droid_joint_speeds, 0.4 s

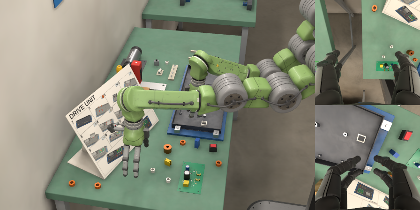R joints -21 8 32 74 125 140 37, 525 -29 111, 7 2 -100, -34 94 0, 30, tips 18 -23 147, 18 23 146, -18 23 146, -18 -23 146. L joints 19 55 29 14 138 121 -151, 666 399 219, 0 0 -100, 0 -100 0, 126, tips 18 74 147, 18 -74 147, -18 -74 147, -18 74 147. Torso joints 810. Base. Camera 356 1403 1246, 18 -77 -61, -98 -21 -2

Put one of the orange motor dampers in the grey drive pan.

[-0.24, 0.58, -0.54, -0.39, 0.45, -0.75, 0.74, 0.76, 0.000, 0.000, 0.000, 0.000, 0.000, 0.000, 0.000, 0.000, 0.000, 0.000, 0.000, 0.000, 0.00, -0.01, 0.01, 0.00, 0.00, 0.00, 0.00, 0.00, 0.000, 0.000, 0.000, 0.000, 0.000, 0.000, 0.000, 0.000, 0.000, 0.000, 0.000, 0.000, 0.000, 0.000, 0.000, 0.000]
